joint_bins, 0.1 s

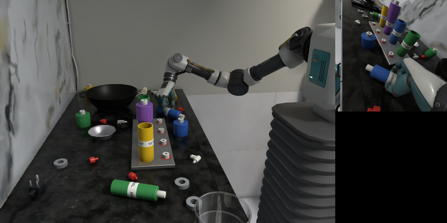R joints 36 39 77 72 -96 -39, 513 -384 25, -17 18 -97, 71 70 0, 17, tips 16 30 124, 16 78 125, 6 45 63, -10 43 56, -22 42 51. Torso joints 323. Base. Camera 653 802 503, -10 -92 -37, -99 11 0

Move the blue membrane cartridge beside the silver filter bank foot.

128 128 128 128 128 128 5 128 125 130 128 131 130 128 128 128 128 128 128 128 128 128 128 128 128 128
